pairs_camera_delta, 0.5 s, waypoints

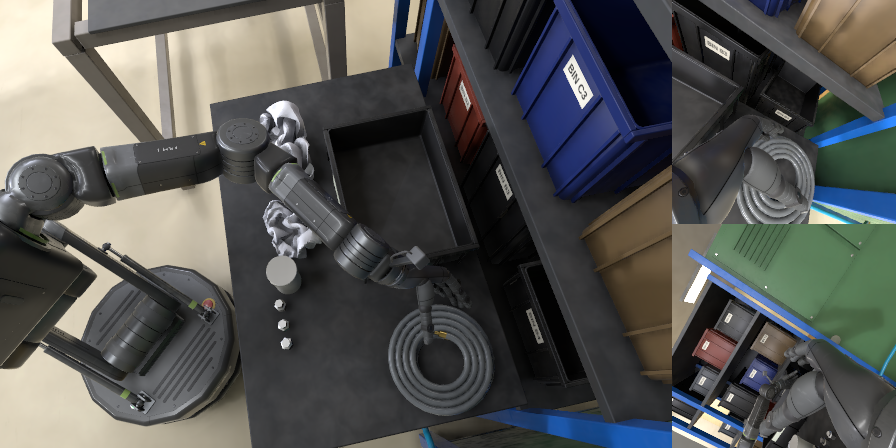R -304 355 518, 45 -88 15, 88 41 -23, 96, tips 15 -12 123, 21 106 124, 4 106 125, -13 107 122, -28 104 102. L 204 174 790, 40 90 17, -72 43 -55, 96, tips 15 12 123, 21 -106 124, 4 -106 125, -13 -107 122, -28 -104 102. Camera 968, -5 -36 -93

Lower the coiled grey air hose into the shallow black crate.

R: position x=+0 y=+0 z=+0 rotation rx=+0.0 ry=+0.1 rz=+0.0 | L: position x=+29 y=+24 z=+39 rotation rx=+18.3 ry=+8.7 rz=+2.1
